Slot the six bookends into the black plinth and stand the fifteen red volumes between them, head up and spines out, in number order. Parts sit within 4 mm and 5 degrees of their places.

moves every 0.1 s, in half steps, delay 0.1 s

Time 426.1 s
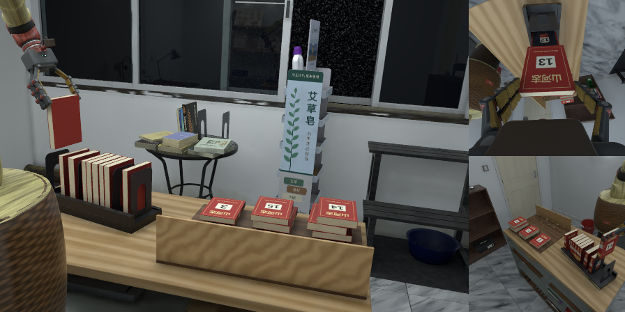C515 R365558596553582476546496589112e354456518

hold
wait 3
R503494494
R505494493
hold
R504496496
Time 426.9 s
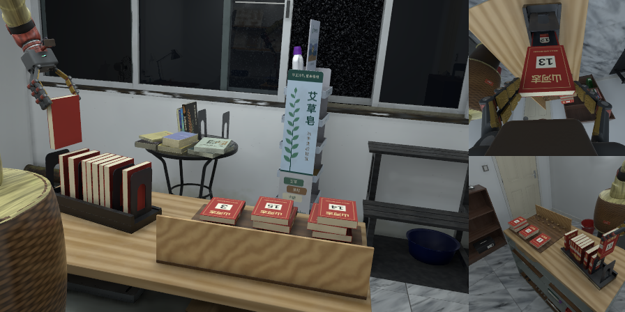C515 R366558596553582476546496589112e355456518

hold
hold
hold
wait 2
R502498498
R500506498
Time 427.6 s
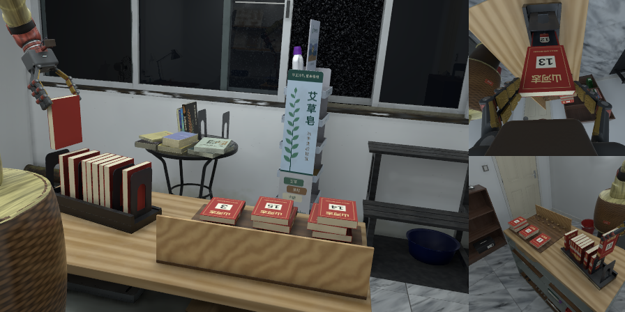C515 R366558596553582476546496589112e355456518

R498520498498500500500
R496532500
R498550500
R500564500
R504578496
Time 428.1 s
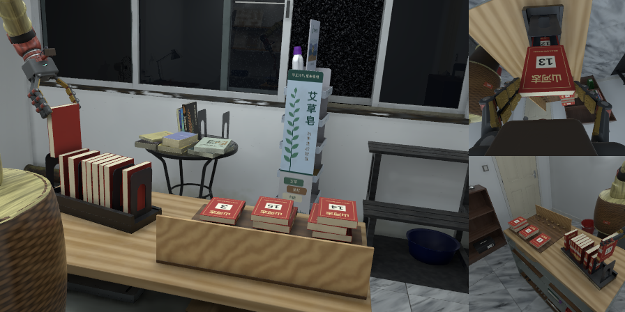C515 R365569596553581475546497589112e353462522

R507582493
R509584493
R511584493
R509576493
R507566493
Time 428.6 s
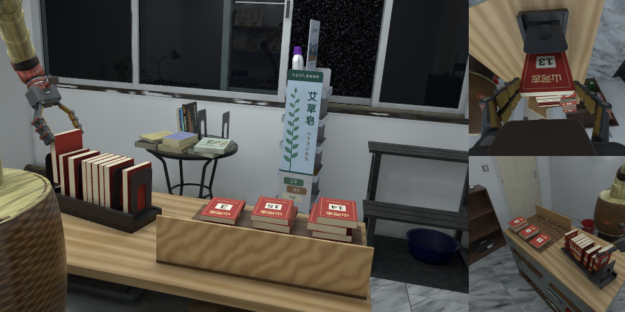C515 R367591595553581475546497589112e353473527

R506550495
R504538496
R504526496
R502516496
R502508496
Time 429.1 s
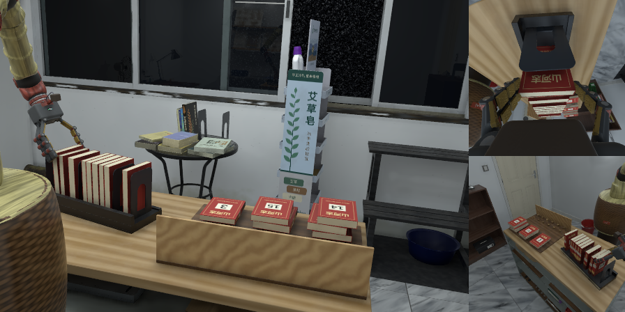C515 R368601595553581475546497589112e352478530

R502500498
R502496498
R502496498
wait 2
R502496498500500498511
R502494498
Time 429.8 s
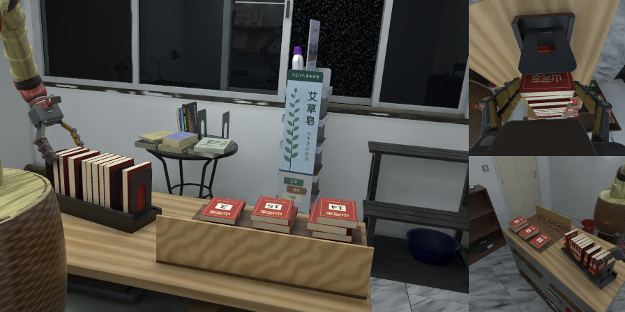C515 R368602595553581475546498589112e352479530

hold
R502494496502500500500
hold
R502496496
R502496498498500502500
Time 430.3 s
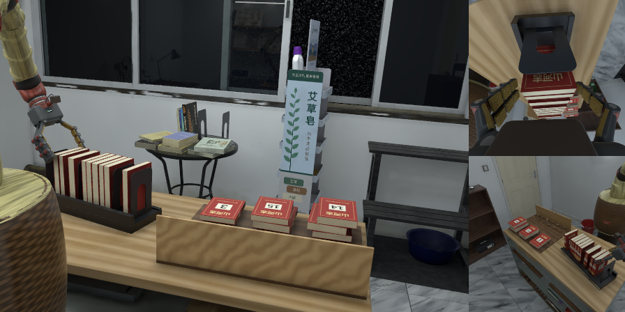C515 R367602595553581475546497589124e352479530

R504496500
R504494502496500502500
R504494500496500502500
R502490498
R502486496
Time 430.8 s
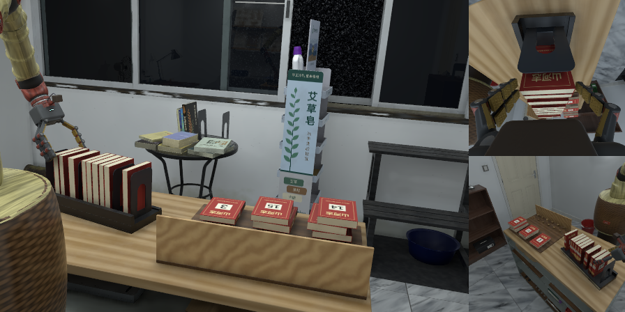C515 R368601596552581473546500589124e353480531

R502476496500500500500
R504466496
R512458495500502502500
R523454490503504506500
R540456482505508510500
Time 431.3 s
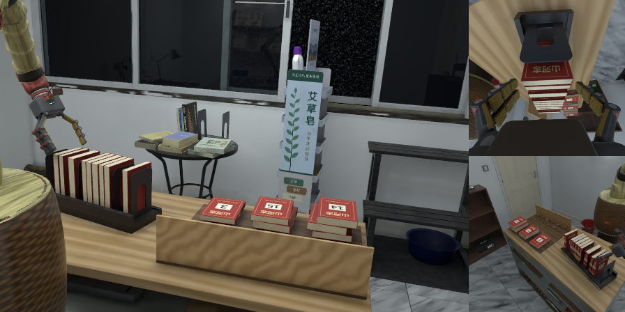C515 R369595595551582473547500589124e354476529

R556458477507514513500
R575468467510518517500
R591478463512522521500
R604486458514526523500
R612492457516528525500e594450475
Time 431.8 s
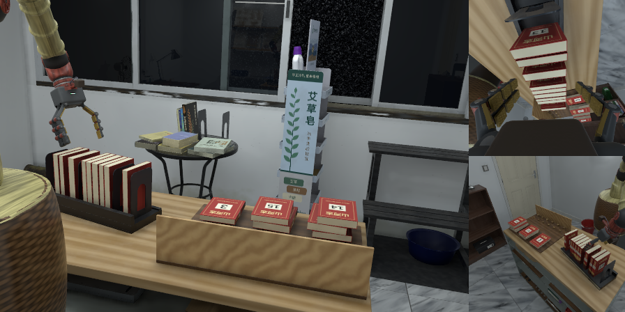C515 R388587587533591474560501580124e372458521

R614494457518528522500
R614496455520530520500
R612498453520530518500
R612494455522530518500
R612496457524530516500
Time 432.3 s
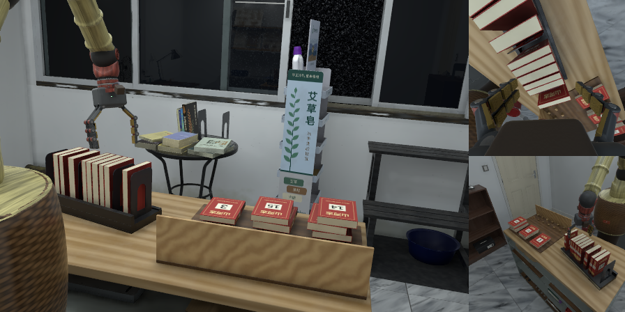C515 R416587577510598485579501562124e394446510

R612498457525532514500
R611498459525532512500
R609496460527530509500
R605498460529528507500
R601500460529528505500
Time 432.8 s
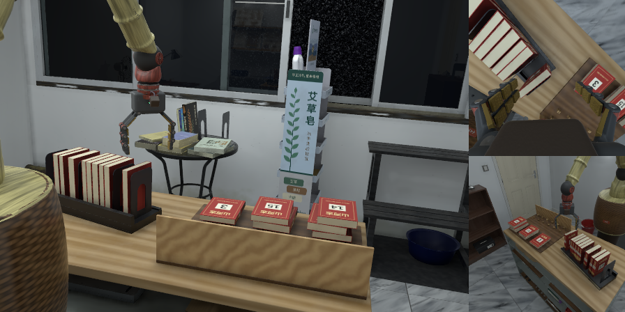C515 R444588567498600507592499539124e412440497

R593508465530528503500
R587516468532528503500
R576524471530524503500
R566530474528522501500
R556536479528520499500e547534485
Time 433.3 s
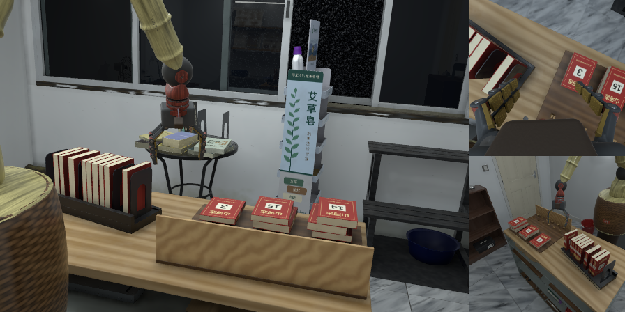C515 R465593560499594533599496516124e425442488

R548540481528518499500
R544544482528518499500
R545550484530518501500
R548558481534520501500
R554562481538520500500
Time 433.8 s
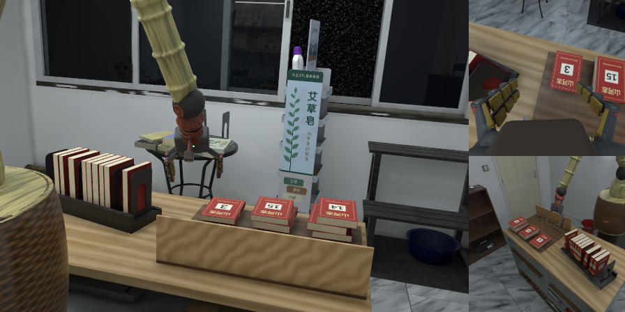C515 R477604556504585552600495500124e433452483

R554560481540520498500
R552554481538518498500
R547548484534516499500
R537540486530514497500
R527532491524512498500
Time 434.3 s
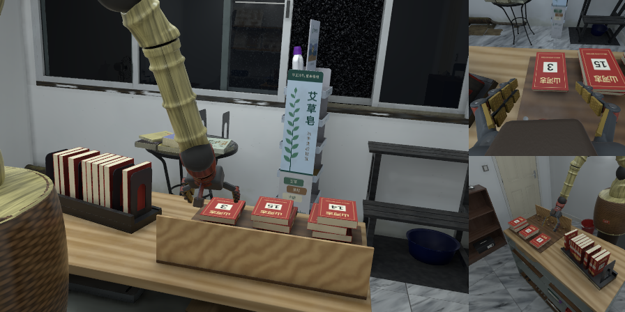C515 R491618551514566574598499483124e441476474

R518520494518508498500
R510510497512504499500
R502504498506502499500
hold
hold
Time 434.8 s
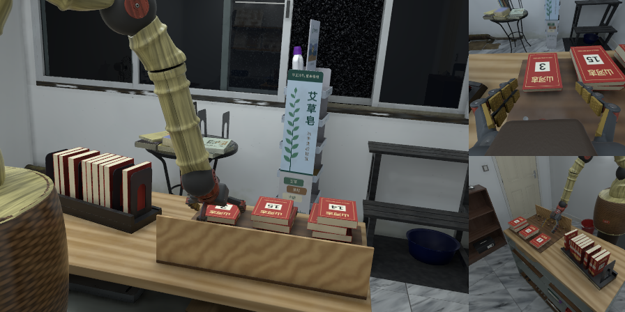C515 R495623550518558580597500477124e446486472

hold
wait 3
R494496501
R492496501
hold
hold
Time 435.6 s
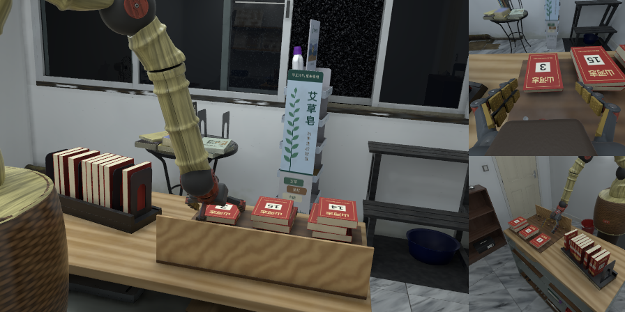C515 R494623550518558580597500477124e445486472

hold
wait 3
R496504498500500500505
R492512501
R488524503
R488532505e509532515
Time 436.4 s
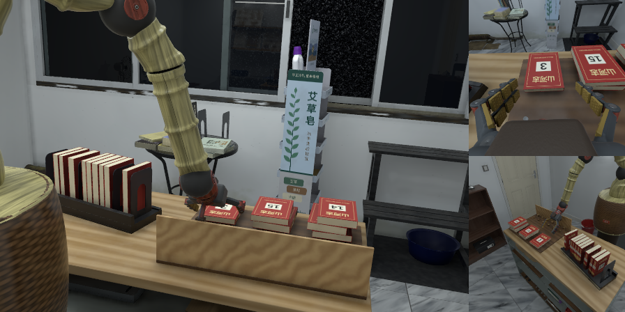C515 R493625550518558580597500478124e445489473

R491536511e514538521
R494534519
R498526522
R502516522
R502510516
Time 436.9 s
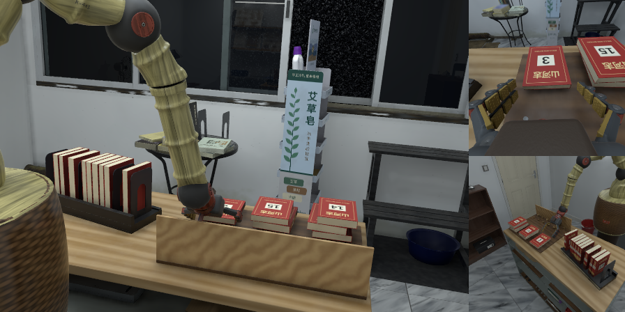C515 R492634554518558580597500478129e447495477

R499504510
R498500502
hold
R498496498
hold
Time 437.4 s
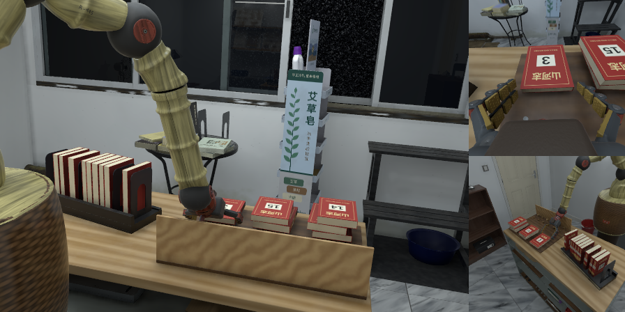C515 R493636557518558580597500478129e447498479

hold
R498496498500500500460
R498496498502500500460
R498496498502500500460
R498498498500500500500
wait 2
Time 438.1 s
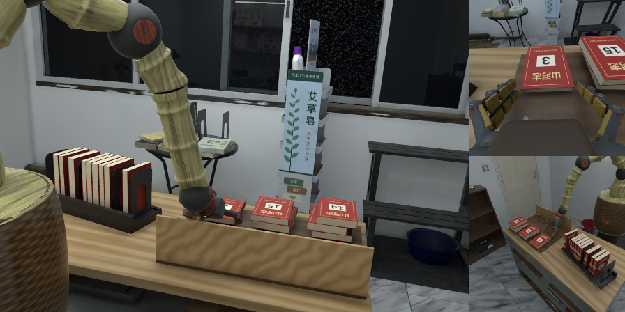C515 R493636557518557580597501478125e447498479

R498496498500500500460
R498494498500500500460
R498496498500500500490
R498496498500500500490
R498494498500500500490
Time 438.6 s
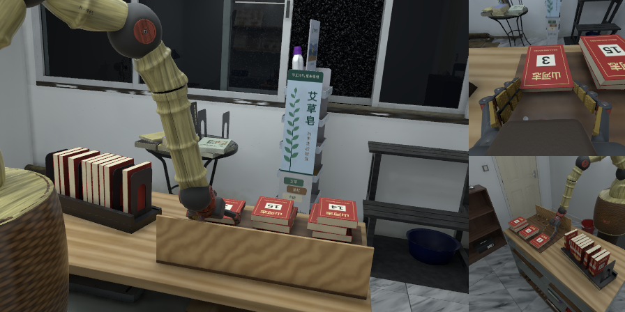C515 R493636557518557580597501478113e447498479

R498490498496500500500
R498484500490500501500
R498478502486500503500
R498472504480500504500
R499466508474500506500
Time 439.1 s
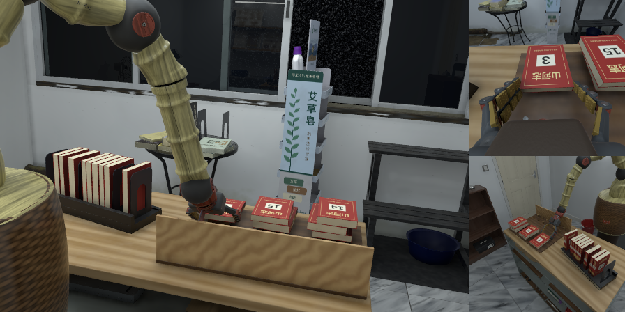C515 R493634557517562576597501478113e446494479

R499458510469500507500
R499454514465500509500
R501450514465500509500
R502448516467498507500
R501448514471498507500
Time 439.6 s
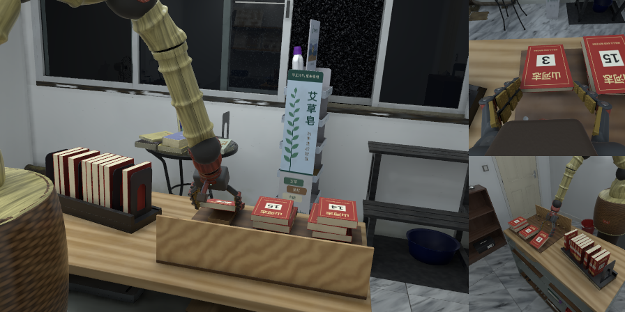C515 R493624560512584554597501477113e445473489

R499446512476498504500
R495446509480498502500
R491442507482494498500
R484434505482490496500
R478424504479486494500
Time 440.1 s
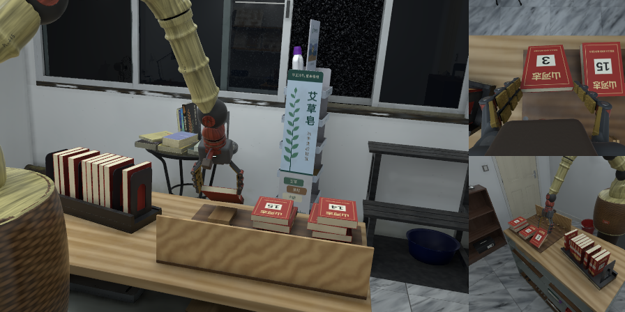C515 R493611563509593536598498481113e442458495

R472414501479482492500
R466406499477476488500
R460402498477472486500
R457400496476470484500
R453400494476470484500
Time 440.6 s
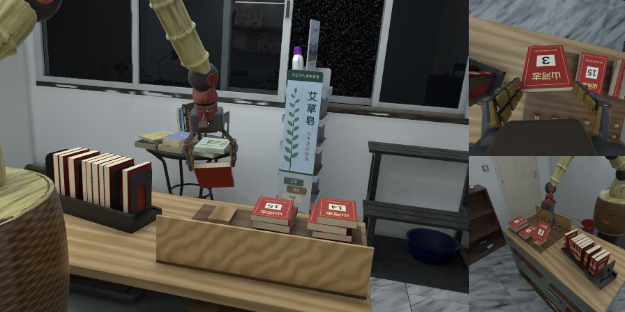C515 R486590564512597519599487502113e428444493

R451404495476470484500
R447408497476470484500
R439416496476470484500
R431422494476470484500
R423428493476470484500
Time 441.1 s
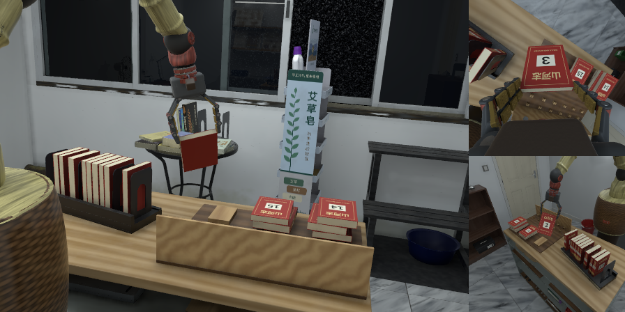C515 R473569563523597504592477531113e412433489

R417434494476470484500
R411440494474470484500
R409444495474468484500
R409446497476468484500
R409456495476470484500
